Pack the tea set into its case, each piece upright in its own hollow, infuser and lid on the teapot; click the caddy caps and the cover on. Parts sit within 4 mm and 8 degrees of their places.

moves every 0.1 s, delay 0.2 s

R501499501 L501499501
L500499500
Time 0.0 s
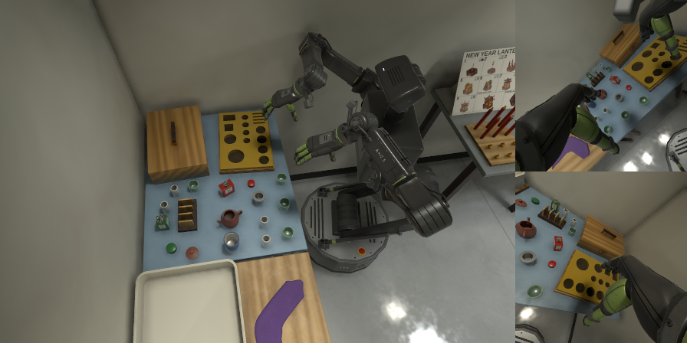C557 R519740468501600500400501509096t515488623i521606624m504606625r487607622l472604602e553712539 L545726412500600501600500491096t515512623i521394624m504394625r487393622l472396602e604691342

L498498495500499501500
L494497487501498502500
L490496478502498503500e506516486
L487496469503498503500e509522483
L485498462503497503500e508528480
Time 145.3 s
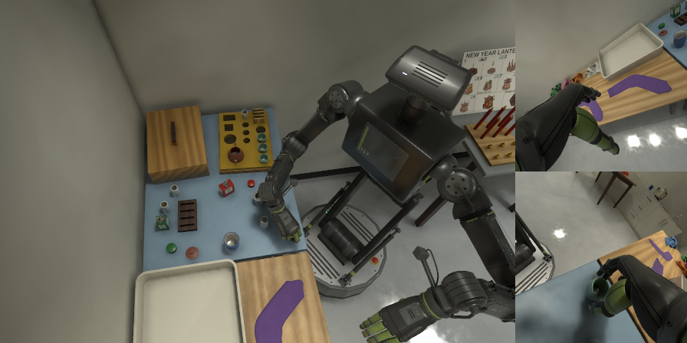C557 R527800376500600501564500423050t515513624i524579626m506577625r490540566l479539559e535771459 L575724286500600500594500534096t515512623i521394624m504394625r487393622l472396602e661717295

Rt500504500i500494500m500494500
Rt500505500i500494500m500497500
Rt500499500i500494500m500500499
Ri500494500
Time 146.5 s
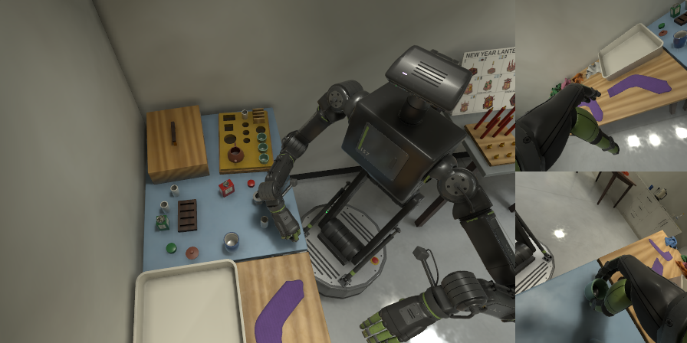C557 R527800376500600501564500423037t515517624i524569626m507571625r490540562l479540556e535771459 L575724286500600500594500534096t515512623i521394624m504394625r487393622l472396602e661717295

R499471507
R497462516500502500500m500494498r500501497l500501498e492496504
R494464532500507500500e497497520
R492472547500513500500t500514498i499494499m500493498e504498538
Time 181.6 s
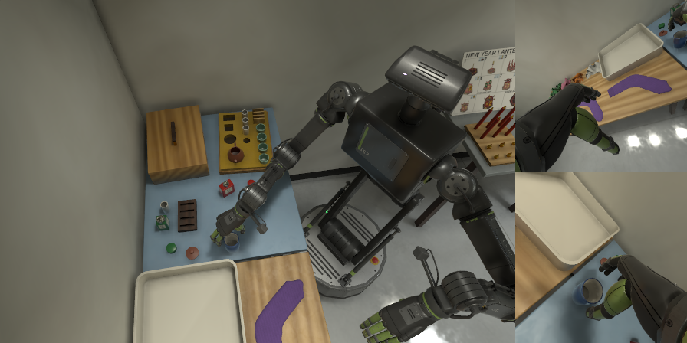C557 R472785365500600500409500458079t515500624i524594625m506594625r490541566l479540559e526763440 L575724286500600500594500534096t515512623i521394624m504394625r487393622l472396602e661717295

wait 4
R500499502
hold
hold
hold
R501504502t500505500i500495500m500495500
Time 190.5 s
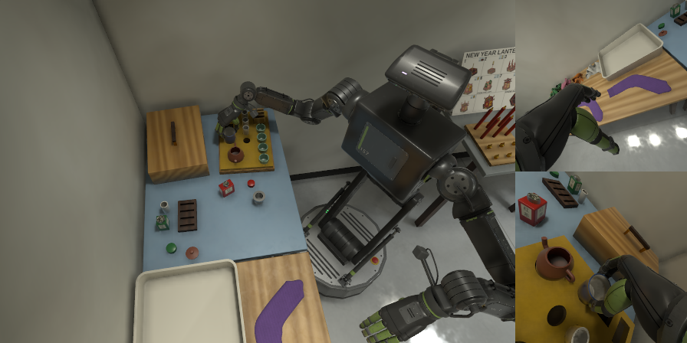C557 R465790491499600501409500458045t516515624i524575625m506574625r489543556l478542551e556766499 L575724287500600500594500534096t515512623i521394624m504394625r487393622l472396602e661717295

hold
R500501501t500514498i498493499m500493498
R501499501t500505500i499498500m500498500
R501499500t500499500i500501500m500501500
R500499500t500497500i501503500m500503500
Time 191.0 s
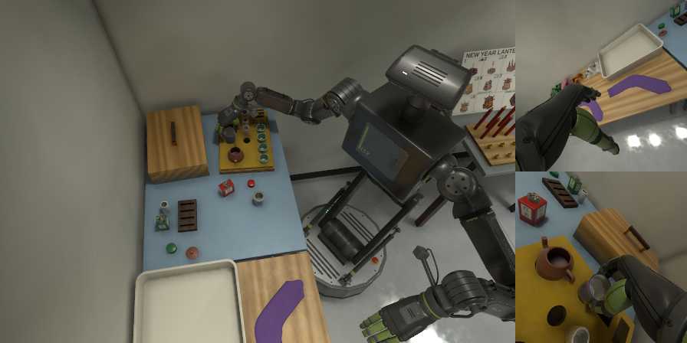C557 R465790491499600501409499458045t515515624i524575625m506574625r489543556l478542551e556766499 L575724286500600500594500534096t515512623i521394624m504394625r487393622l472396602e661717295

R500498500t500495500i501505500m500505500
R501497500t500484500i500517500m500519500r500500503l501498504
R501492500t500485500i499518500m500519500r500499504l500499503
R501486500t500490500i499512500r500498507l501498506
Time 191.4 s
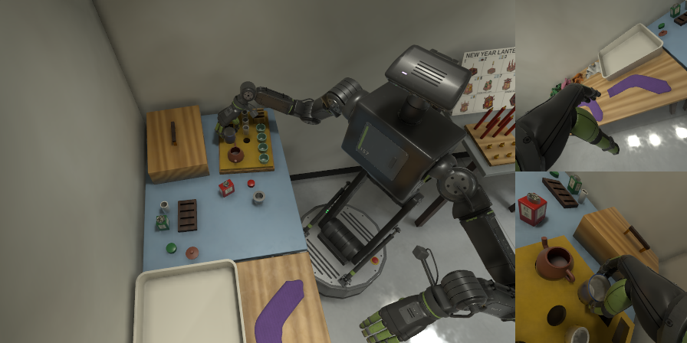C557 R465789491500600501409500458051t515512624i524578625m506577625r489543556l478542551e556766499 L575724287500600500594500534096t515512623i521394624m504394625r487393622l472396602e661717295

R500475496r500500504l500499503
R500467489m500501500r500501504l500500503
R500469471500498500500r500500502l500500502
R499479453500497500500r500500502
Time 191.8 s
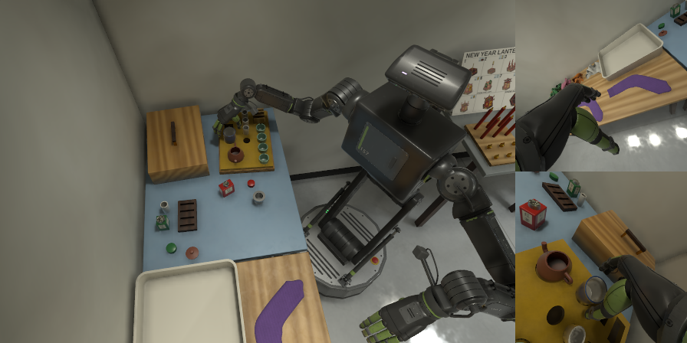C557 R465784490499600501409500458084t515497625i524596626m506596625r490541562l478539556e554764500 L575724287500600500594500534096t515512623i521394624m504394625r487393622l472396602e661717295

R499489442500496499500
R499495440499495499500r500499501l501500501
R499498440499495500500e483506479
R499499440499495500500r500499501
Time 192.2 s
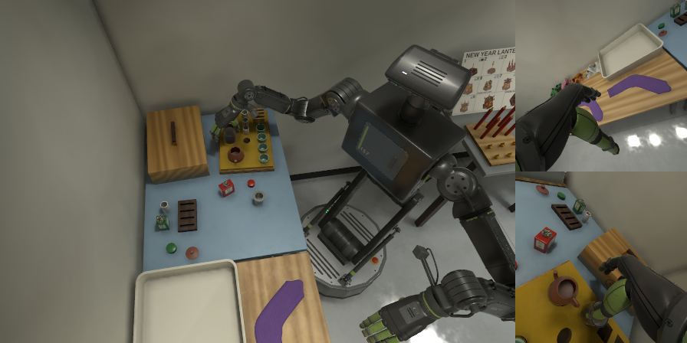C557 R465774472500600501411500454084t515497625i524595626m506596626r490542564l478539558e548764498 L575724287500600500594500534096t515512623i521394624m504394625r487393622l472396602e661717295

R499499439499495500500
R500501441499495500500
R500507447499496500500
R500515456500497500500
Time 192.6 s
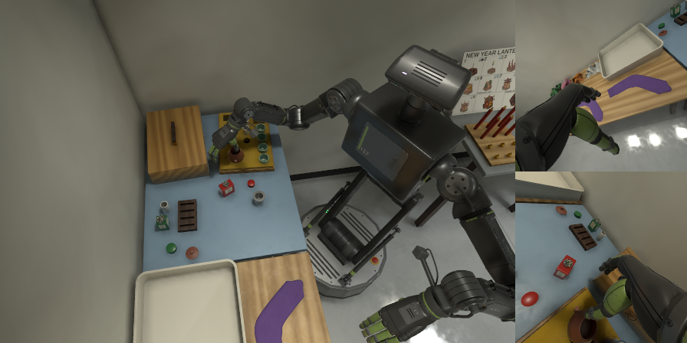C557 R464774446500600501415501448084t515497625i524595626m506596626r490540566l479539559e540766489 L575724286500600500594500534096t515512623i521394624m504394625r487393622l472396602e661717295

R500521472
R501523486
R501519495
R501512499
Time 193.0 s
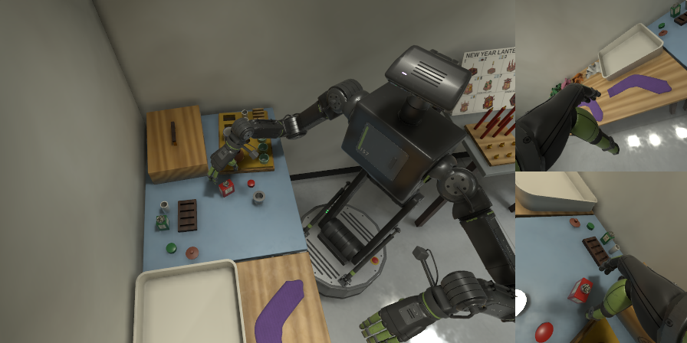C557 R464780427501600501417501444084t515497625i524595626m506596626r490540566l479539559e536768480 L575724286500600500594500534096t515512623i521394624m504394625r487393622l472396602e661717295

R500505501
hold
hold
hold
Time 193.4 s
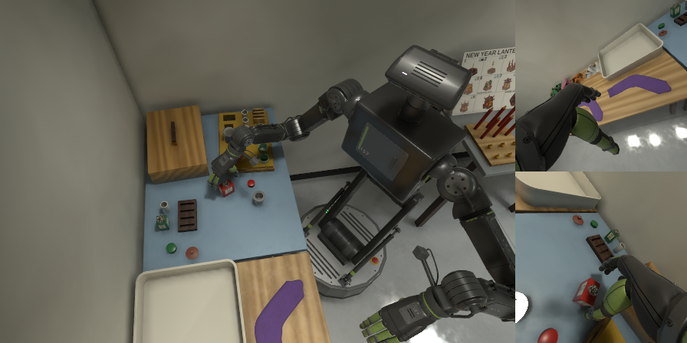C557 R465786425501600501417501444084t515497625i524595626m506596626r490540566l479539559e539769479 L575724286500600500594500534096t515512623i521394624m504394625r487393622l472396602e661717295

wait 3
R500500502
hold
hold
R501499501
hold
R501500501t500504500i500496500m500495500
R500505501499499500500
R500512501i500496500m500495500
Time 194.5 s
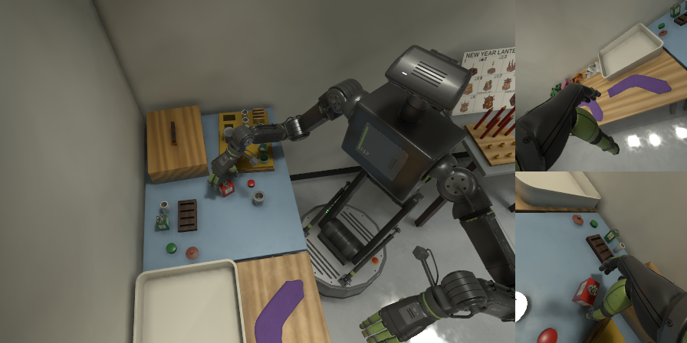C557 R465786426501600501417501444084t515497625i524595626m506596626r490540566l479539559e539769479 L575724286500600500594500534096t515512623i521394624m504394625r487393622l472396602e661717295

R501518501t500503500i500496500m500495500
R501519500500500501500t500503500i500496500m500495500
R500515500t500503500i500496500m500495500e508504497
R500509501t500503500i500496500m500495500e506503497
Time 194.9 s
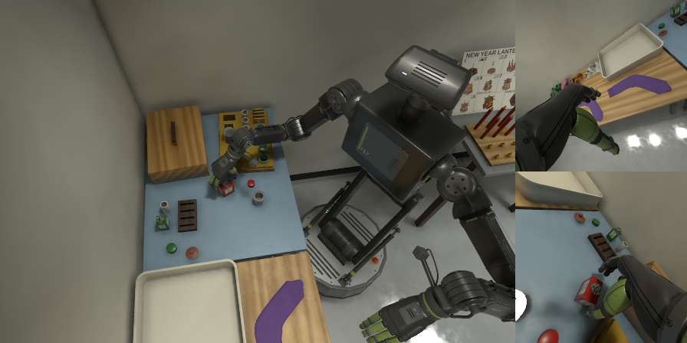C557 R465791426501600500418501443074t515502625i524590626m506590626r490540566l479539559e541770479 L575724286500600500594500534096t515512623i521394624m504394625r487393622l472396602e661717295

R500504501t500503500i500496500m500495500
Rt500503500i500496500m500495500
Rt500503500i500496500m500495500
Rt500503500i500496500m500495500
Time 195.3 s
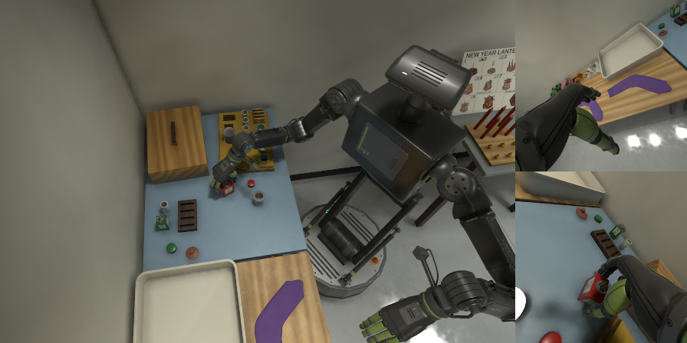C557 R464796426500600500418500443064t515505625i524585626m506584626r490540566l479539559e544771479 L575724286500600500594500534096t515512623i521394624m504394625r487393622l472396602e661717295

Rt500504500i500495500m500495500
Ri500495500m500495500
Rt500499500i500495500m500499500
R501499501i500494500
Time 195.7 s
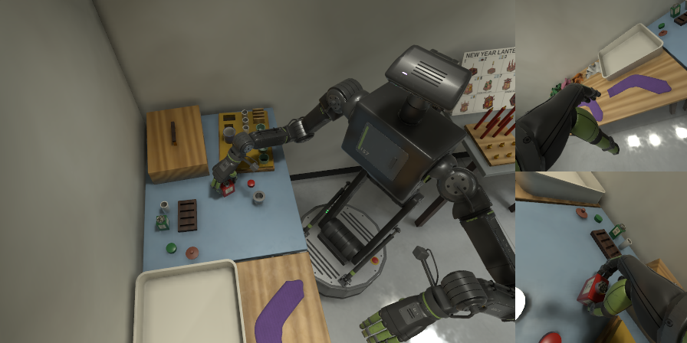C557 R464796426500600500418500443055t515509625i524580626m506578626r490540566l479539559e544771479 L575724286500600500594500534096t515512623i521394624m504394625r487393622l472396602e661717295

Rt500504500i500499500m500497499
Rt500512499i500497499m500494498r500500498l500500499
Rt501519498i499494499m500491498r500500497l500500497
Rt501519498i499492499l501500497
